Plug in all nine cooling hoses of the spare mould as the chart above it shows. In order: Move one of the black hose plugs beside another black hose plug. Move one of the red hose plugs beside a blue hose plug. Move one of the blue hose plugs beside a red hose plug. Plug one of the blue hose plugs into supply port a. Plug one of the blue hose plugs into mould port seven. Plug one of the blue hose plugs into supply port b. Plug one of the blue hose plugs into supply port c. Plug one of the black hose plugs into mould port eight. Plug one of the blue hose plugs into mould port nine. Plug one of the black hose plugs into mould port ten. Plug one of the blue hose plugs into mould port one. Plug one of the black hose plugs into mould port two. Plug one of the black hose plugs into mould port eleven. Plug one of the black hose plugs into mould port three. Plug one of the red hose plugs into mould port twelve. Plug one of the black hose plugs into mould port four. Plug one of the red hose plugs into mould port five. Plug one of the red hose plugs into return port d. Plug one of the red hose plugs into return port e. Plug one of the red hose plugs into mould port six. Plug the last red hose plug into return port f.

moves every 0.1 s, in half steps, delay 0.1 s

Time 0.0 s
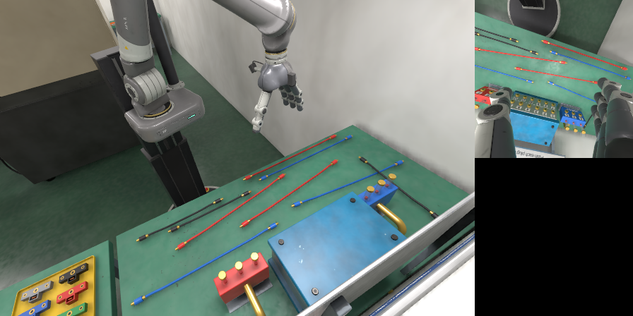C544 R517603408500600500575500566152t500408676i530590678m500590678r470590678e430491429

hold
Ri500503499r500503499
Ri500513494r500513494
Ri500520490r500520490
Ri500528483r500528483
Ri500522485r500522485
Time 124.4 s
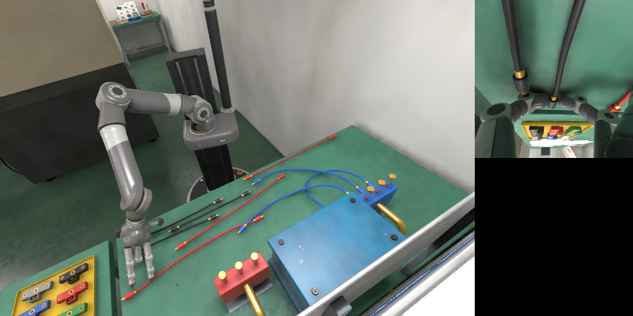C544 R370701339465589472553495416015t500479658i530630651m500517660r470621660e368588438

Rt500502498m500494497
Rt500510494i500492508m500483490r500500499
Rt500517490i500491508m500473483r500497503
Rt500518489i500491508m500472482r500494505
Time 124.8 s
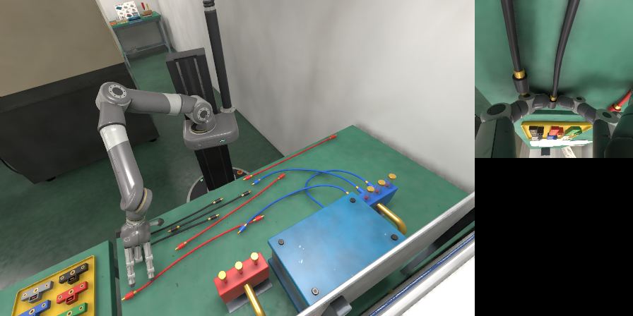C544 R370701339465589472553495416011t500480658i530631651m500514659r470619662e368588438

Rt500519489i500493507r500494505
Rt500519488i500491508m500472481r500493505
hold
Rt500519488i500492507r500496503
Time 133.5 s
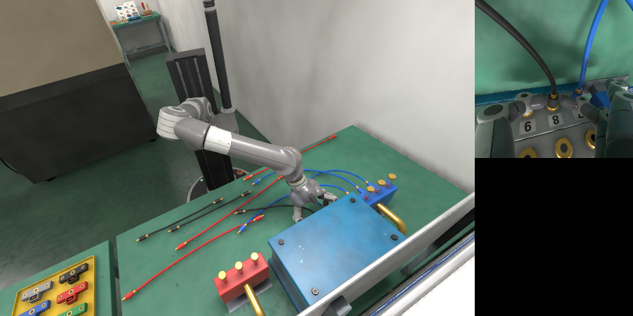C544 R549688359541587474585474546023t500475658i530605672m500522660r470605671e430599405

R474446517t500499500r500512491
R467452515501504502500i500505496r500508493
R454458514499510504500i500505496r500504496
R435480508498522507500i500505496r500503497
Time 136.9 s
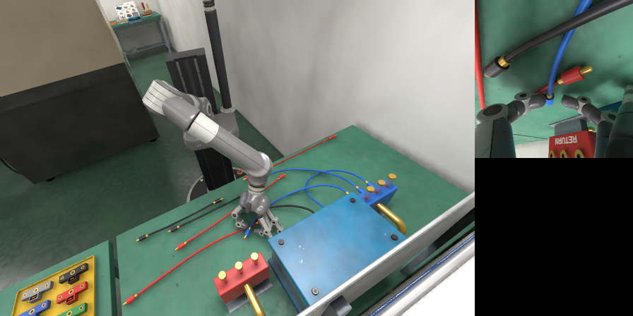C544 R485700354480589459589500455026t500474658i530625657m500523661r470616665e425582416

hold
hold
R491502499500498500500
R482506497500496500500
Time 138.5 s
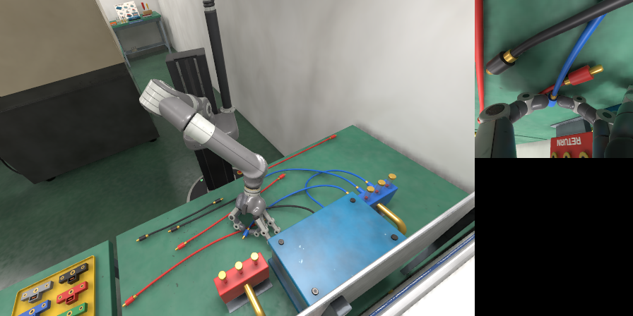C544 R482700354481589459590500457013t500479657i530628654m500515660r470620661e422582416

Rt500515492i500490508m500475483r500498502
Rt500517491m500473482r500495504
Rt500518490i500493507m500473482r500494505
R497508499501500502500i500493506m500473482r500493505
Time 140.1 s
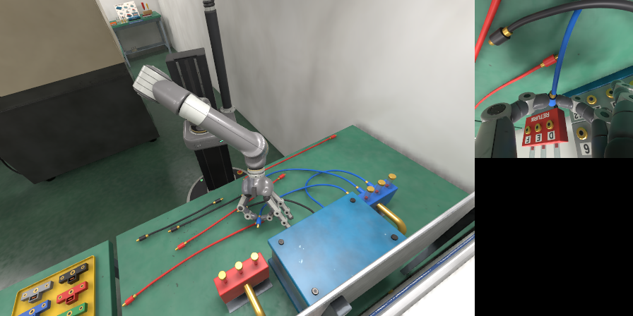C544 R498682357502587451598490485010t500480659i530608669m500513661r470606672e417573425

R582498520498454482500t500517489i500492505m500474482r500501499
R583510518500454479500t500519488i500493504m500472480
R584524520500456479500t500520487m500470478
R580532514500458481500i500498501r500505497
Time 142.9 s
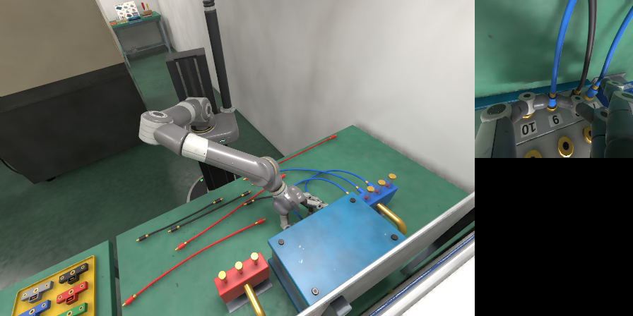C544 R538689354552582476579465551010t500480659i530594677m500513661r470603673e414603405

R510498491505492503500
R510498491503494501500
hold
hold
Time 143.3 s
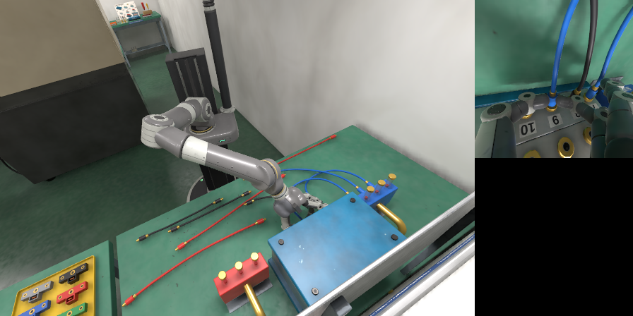C544 R538689353551584482577465554010t500480659i530594677m500513661r470603673e415606403

hold
hold
R506498500
R505498503t500515491m500477485r500504498
Rt500505497m500492496r500501499
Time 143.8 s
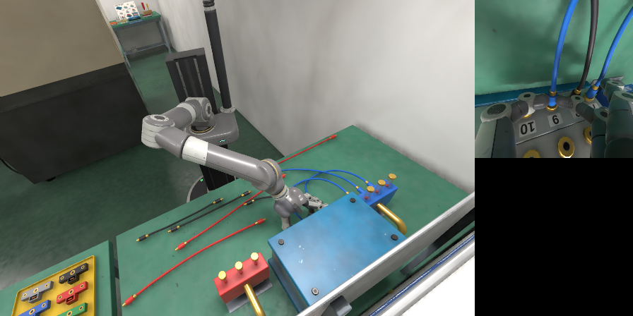C544 R538689353551584481577466554010t500480659i530594677m500513661r470603673e415606403

R505500503500498500500t500499500m500501500r500499500
Rt500498500m500502500r500499501
R503500501t500497500m500504500r500496503
Rt500495500m500505500
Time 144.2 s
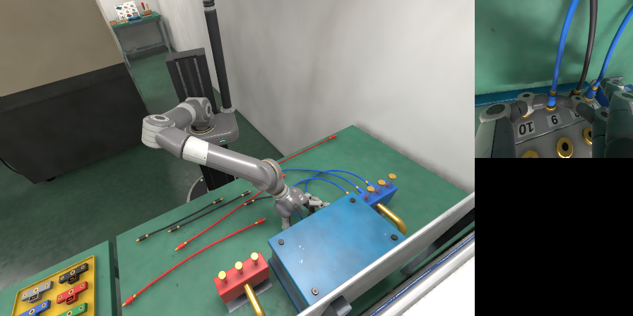C544 R538689353551584482576466554012t500479659i530594677m500514661r470604673e415606403

Rt500495499i500515492m500507499r500510493
Rt500499499i500517491m500505499r500511493
Rt500502499i500517490r500518487
Ri500516489m500501500r500511492
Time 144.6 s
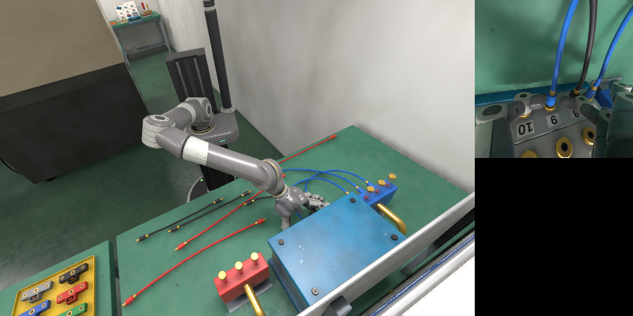C544 R538689353551584482576466555022t500475658i530606671m500520660r470606671e415606403

Ri500513490
Ri500510492r500512490
Rr500510492
Ri500503497r500508493
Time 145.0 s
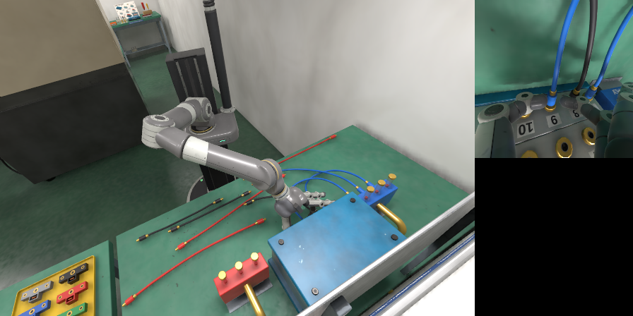C544 R538689353551584482576466555021t500477658i530622659m500521660r470619662e415606403

hold
hold
R498504507496510499500i500503497e506468513
R495508512491520497500e513436527
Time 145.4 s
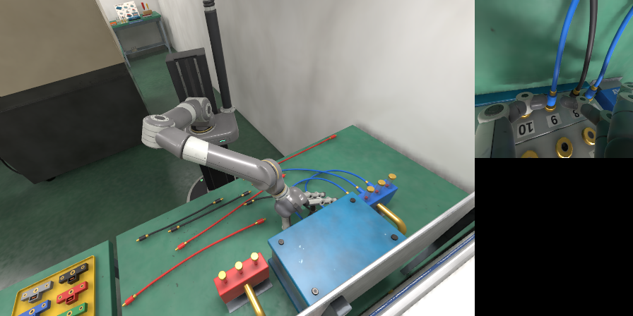C544 R538689353551584482576466555021t500477658i530622660m500521660r470625657e415606403

R495508516490524495500e521428533
R492508515492524494500t500503500i500503497m500497500
R494504508494514495500t500505500m500495500
Rm500495500
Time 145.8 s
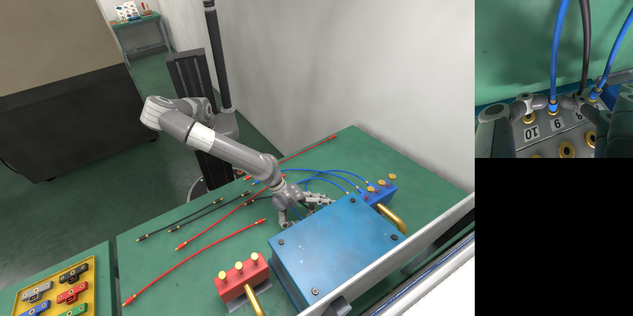C544 R537691356550580467584466543018t500478658i530621660m500520660r470625657e419592410

Rt500504500m500495500
R500500500t500503500m500495500
Rt500503500m500495500
Rt500501499m500496498r500499500
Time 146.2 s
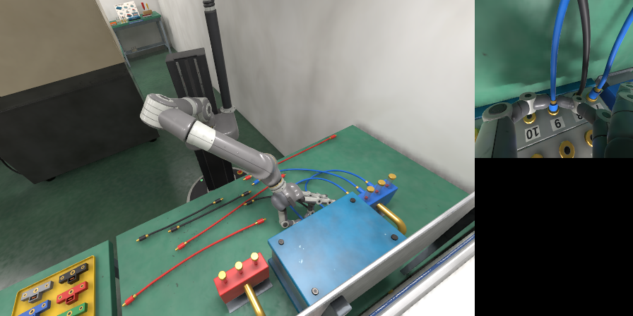C544 R537691356550580466584466542010t500482658i530621661m500515661r470625657e420591410

Rt500508494i500501499m500485490r500496503
Rt500514490i500497502m500476483r500493506
Rt500516489i500494505m500474481r500492506
Rt500515492i500492506m500477485r500492506
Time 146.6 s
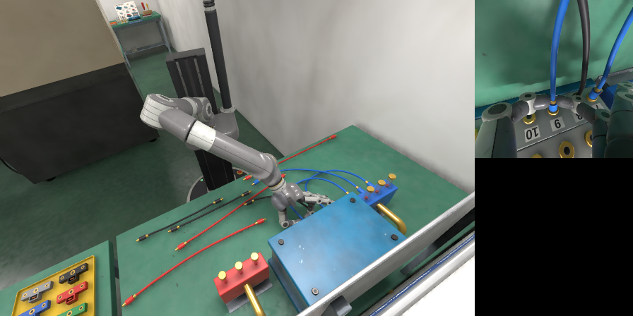C544 R537691356550580466584466542009t500482658i530616664m500514661r470620661e420591410

Rt500511494i500492505m500482489r500492506
Rt500509495m500485491r500492505
Ri500495503r500492505
Ri500494504r500492505
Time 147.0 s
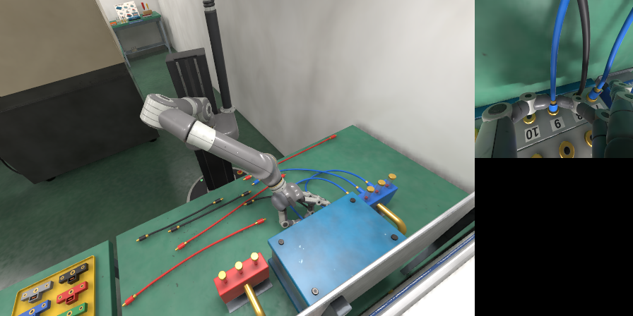C544 R537691356550580466584466542009t500482658i530607671m500514661r470609668e420591410

Ri500494503r500492505
R503498495505494503500i500496502r500492505
R505496490511486507500r500492504
R508496485508482506500t500511494i500497501m500482489
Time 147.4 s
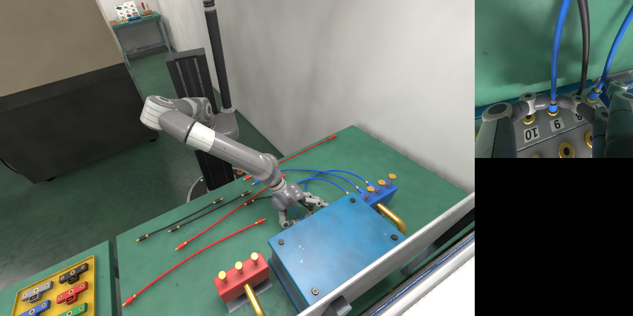C544 R537691356549582470583466544008t500482658i530601674m500514660r470600674e419592410

R509498482503484501500t500513493m500480488r500496502
R509498481t500514492i500497501m500478486
R512498477t500516490i500496502m500475484
R511498482499498498500t500518489i500496502m500473482r500499500
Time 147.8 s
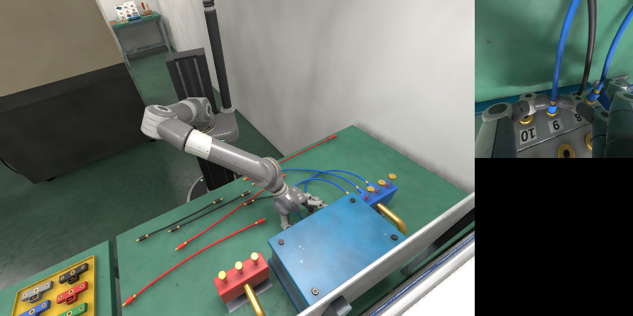C544 R538691355550584477580466550007t500483658i530599675m500513660r470595676e418599406

R509496482m500472481
Rt500518489
hold
hold
R504498492
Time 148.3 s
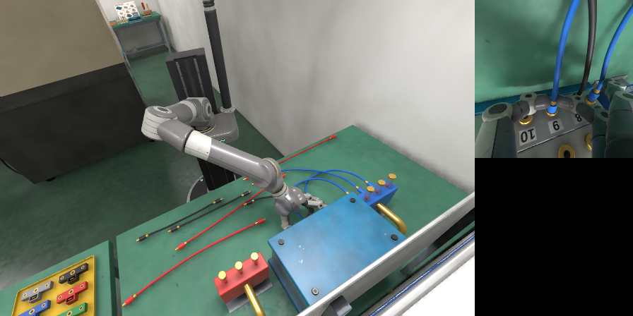C544 R538691355550583478579465550007t500483657i530598675m500513660r470595676e418600406

R500500500
Rt500513492i500505497m500480487r500508496
R500500500t500503497i500517490m500495495r500520489
Rt500496500m500506500r500522487
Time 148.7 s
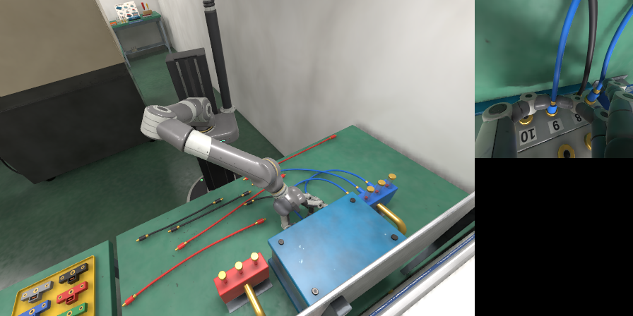C544 R538691355551583477579465550006t500483658i530598675m500512660r470595676e417599406

Rt500494500i500516489m500508500r500520487
Rt500494501i500514489m500508501r500513489
Rt500495501r500508493
Rt500499500m500501500
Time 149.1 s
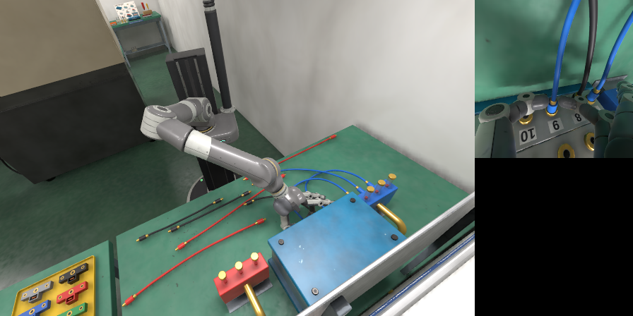C544 R538691355551583477579466551018t500478657i530618662m500519660r470621660e417599406

R498498501t500497500m500503500
R487480506
R475462512501502502500
R462456520499514503500
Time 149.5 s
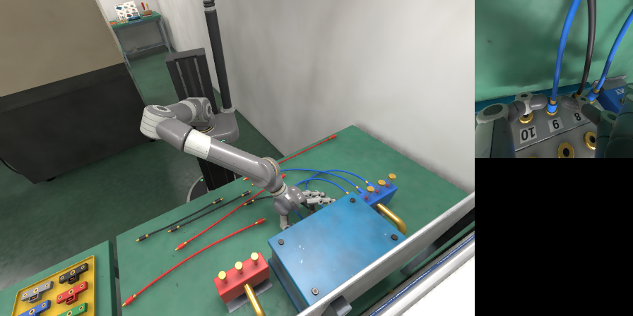C544 R538691355551583477579466551023t500476657i530624657m500522660r470624657e416598407

R458462528497524505500
R460474532496534508500e514416557
R460486532499542509500e533418559
R458492532499546511500e547424561
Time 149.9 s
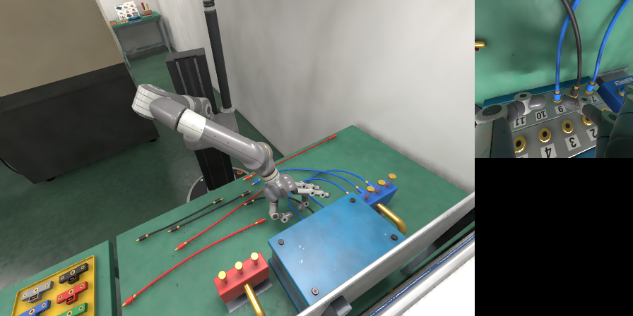C544 R528681360543584467588469537026t500475658i530624657m500524660r470625657e415582417

R458494534500548513500
R456496535500550513500
R456496533500550513500
R458496532502550512500
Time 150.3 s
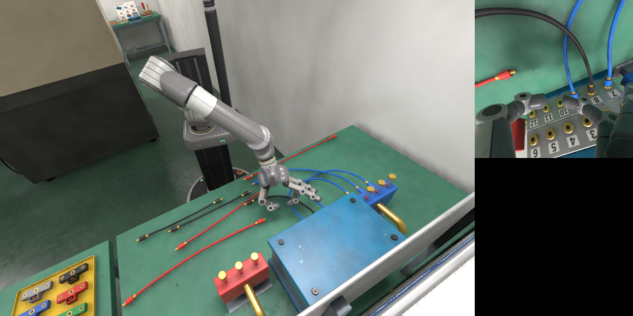C544 R518680367522586455597476502026t500474658i530624657m500524660r470625657e425567430

R458500534502550512500
R458504534504550511500e537494509
R458508534506550511500e532502500
R455514531506550513500e532508494
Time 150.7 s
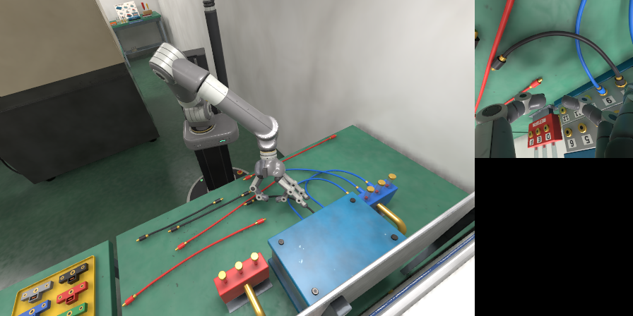C544 R508680375498588452592483465026t500474658i530624657m500524660r470625657e433562436

R458518532508550512500
R458522532509550510500
R458528532509550508500
R461530529509546508500
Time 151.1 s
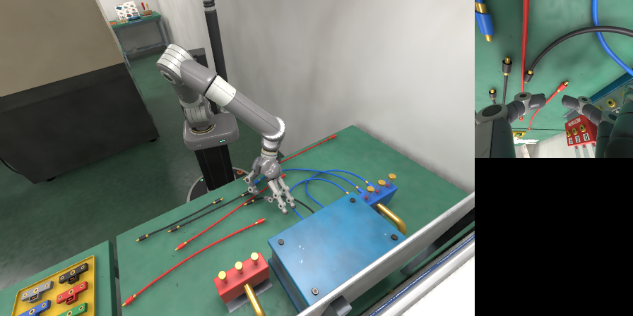C544 R499683381477589460576491436026t500474658i530624657m500524660r470625657e439564435

R466526525509538508500
R474520519506528505500
R483512512503518503500
R492508509503510501500
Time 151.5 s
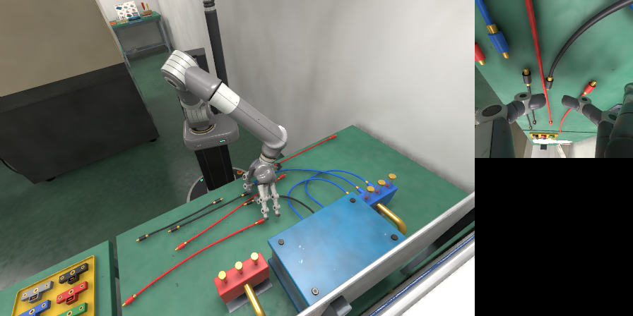C544 R489689388461589476550498413026t500474658i530624657m500524660r470625657e442568431

R495504504502506499500
R496502501
hold
hold
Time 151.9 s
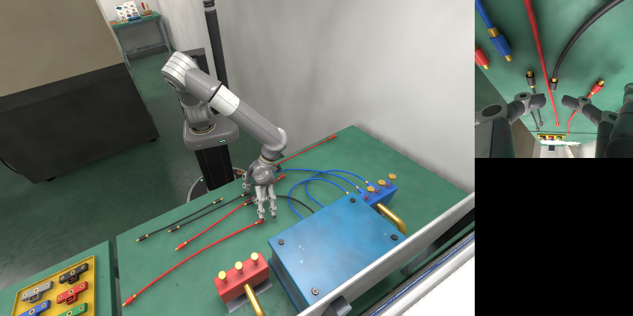C544 R488690389460589479545500411026t500474658i530624657m500524660r470625657e442568430

hold
hold
R494516494500504500500
R490532488500510500500e502524472
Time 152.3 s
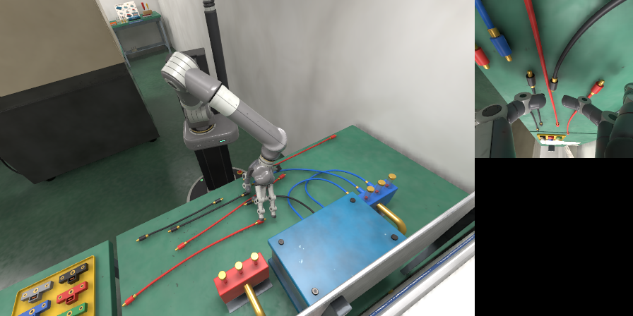C544 R488690389460589479545500411026t500474658i530624657m500524660r470625657e442568430

R494536489e502526472
R498530494500502500500
R504520492
R506514486
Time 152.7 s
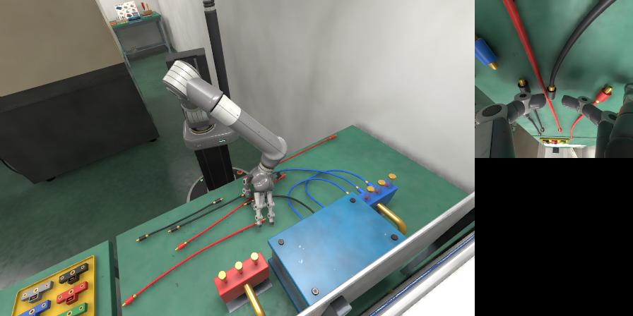C544 R487698387458589481541500409026t500474658i530624657m500524660r470625657e443573425

R508508479
R511502475
R511500475
R510500478500500500500
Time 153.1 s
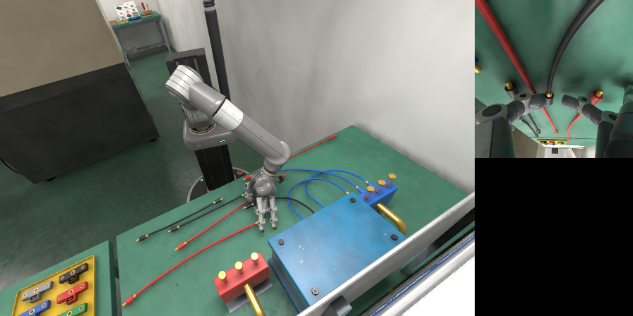C544 R488699383458589481541500409026t500474658i530624657m500524660r470625657e445576423

R506500486
hold
hold
hold
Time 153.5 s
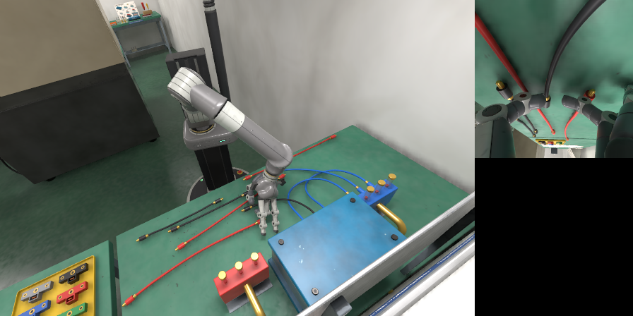C544 R490699379458589482541500409026t500474658i530624657m500524660r470625657e446578421

R493502498500504500500
R485506499500510500500
R481508500500510500500
R484510501500508500500
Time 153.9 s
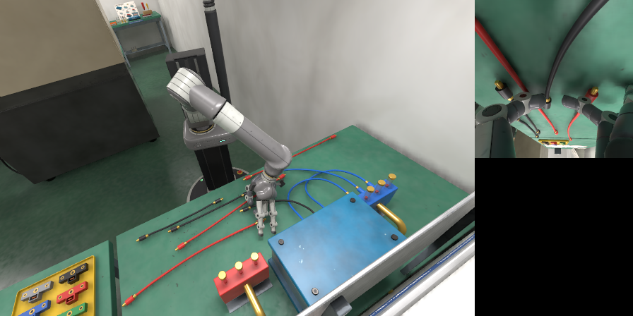C544 R488700379458589483537500407026t500474658i530626656m500524660r470625657e445578421

hold
Ri500497503
R498502501503502501500i500496504
Rt500504500m500496500
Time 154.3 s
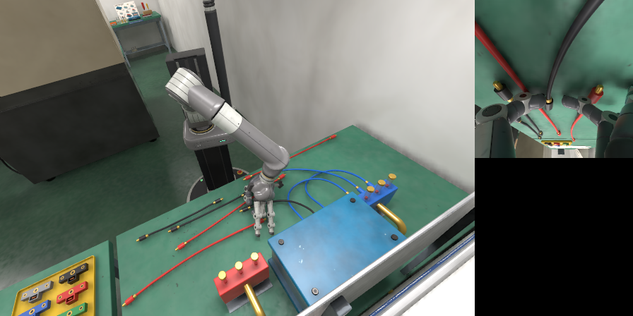C544 R486701379458589483535499406026t500474658i530628654m500524660r470625657e444578421

Rt500505498i500495505m500493497r500498502
Rt500511495i500493507m500484492r500494505
Rt500516492i500491508m500476486r500493506
Rt500515493i500491508m500480489r500492506
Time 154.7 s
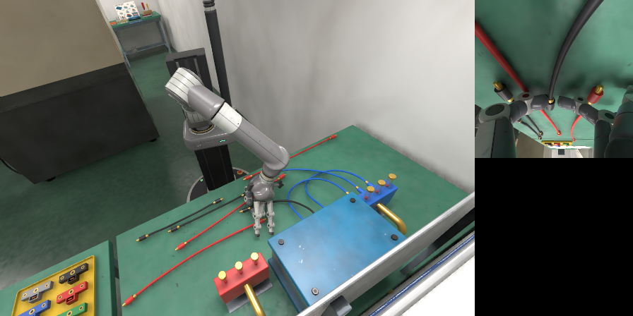C544 R486701379458589483534499406008t500481655i530627655m500513655r470621660e444578421

Rt500494504i500499500m500511507r500505496
Rt500492505m500514509
Rt500491505i500498501
Rt500493503i500498502
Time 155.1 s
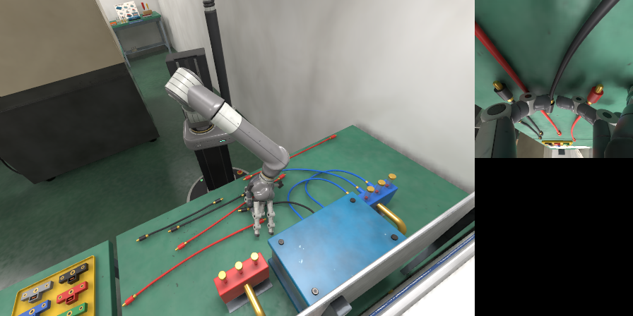C544 R486701379458589484534499406012t500481656i530627654m500516659r470624658e444578421

Rt500497501
Rt500499500i500497503
Rt500501500
Rt500502500i500496504m500499500
R498508501t500505499m500495498r500498501
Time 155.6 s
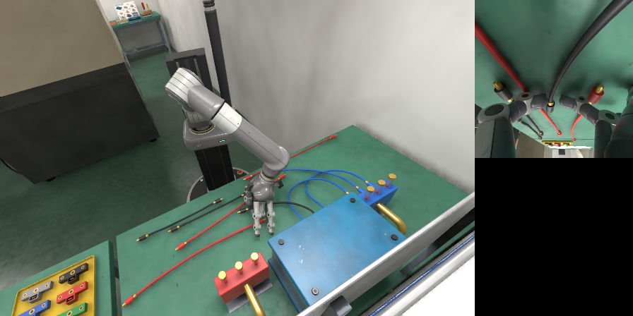C544 R486701379458589484534499406019t500477658i530628654m500519660r470625657e444578421

R498514501t500508497i500494505m500489495r500495504
R499514498t500512494i500493507m500482490r500493506
Rt500517490i500493507m500476485r500492506
R499510498t500516492m500480488r500492506
